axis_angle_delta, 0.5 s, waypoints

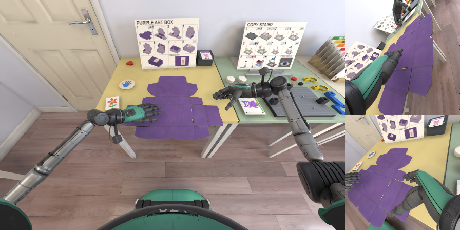R 549 -240 851, -31 75 -59, 95 21 -22, 96, tips 15 -12 123, 21 106 124, 4 106 125, -13 107 121, -28 104 102. L 474 147 777, 26 -11 -96, -50 83 -23, 28, tips 55 -104 75, 26 -140 101, 4 -154 102, -18 -145 98, -39 -121 88. Base. Head 0 45. Camera 138 0 1278, 61 0 -80, 0 -100 0

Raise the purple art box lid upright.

right position: 5.7 0.0 0.3; rotation: 0.76 0.36 -0.54 22.0; thumb: 0.0 0.0 0.0; index: 0.0 0.0 0.0; middle: 0.0 0.0 0.0; ring: 0.0 0.0 0.0; little: 0.0 0.0 0.0
left position: 1.7 -2.7 -2.3; rotation: -0.32 -0.72 -0.62 6.9; gripper: 2.8; thumb: 0.0 0.0 0.0; index: 0.0 -0.3 -0.4; middle: -0.1 0.0 0.0; ring: 0.0 0.1 0.0; little: -0.1 -0.2 -0.3
base: 0.1 0.0 0.0
